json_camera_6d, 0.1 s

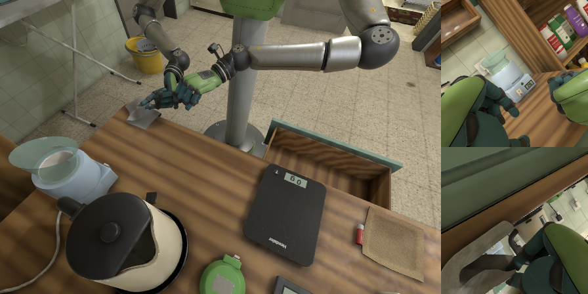R -241 -136 650, -75 46 -48, 56 82 -8, 0, tips 11 41 125, 17 52 126, 6 45 63, -10 43 56, -22 41 51. L -116 -127 616, -49 71 50, 66 -6 74, 16, tips 15 -25 124, 16 -68 126, 6 -43 75, -10 -41 66, -21 -40 59. Camera 1388, 2 -55 -83
{"right": {"position": [-0.241, -0.136, 0.650], "rotation": [-0.357, 0.332, 0.873, 0.561, 0.824, -0.084], "gripper": 0.000, "thumb": [0.011, 0.041, 0.125], "index": [0.017, 0.052, 0.126], "middle": [0.006, 0.045, 0.063], "ring": [-0.010, 0.043, 0.056], "little": [-0.022, 0.041, 0.051]}, "left": {"position": [-0.116, -0.127, 0.616], "rotation": [-0.562, -0.698, 0.443, 0.665, -0.063, 0.744], "gripper": 0.016, "thumb": [0.015, -0.025, 0.124], "index": [0.016, -0.068, 0.126], "middle": [0.006, -0.043, 0.075], "ring": [-0.010, -0.041, 0.066], "little": [-0.021, -0.040, 0.059]}}

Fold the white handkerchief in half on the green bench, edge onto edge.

{"right": {"position": [-0.234, -0.125, 0.660], "rotation": [-0.558, 0.200, 0.805, 0.461, 0.882, 0.101], "gripper": 0.000, "thumb": [0.016, 0.054, 0.120], "index": [0.018, 0.039, 0.121], "middle": [0.006, 0.045, 0.063], "ring": [-0.011, 0.042, 0.056], "little": [-0.021, 0.041, 0.051]}, "left": {"position": [-0.116, -0.126, 0.616], "rotation": [-0.563, -0.698, 0.442, 0.664, -0.063, 0.745], "gripper": 0.016, "thumb": [0.015, -0.025, 0.124], "index": [0.015, -0.068, 0.125], "middle": [0.006, -0.043, 0.074], "ring": [-0.010, -0.041, 0.065], "little": [-0.021, -0.040, 0.060]}}
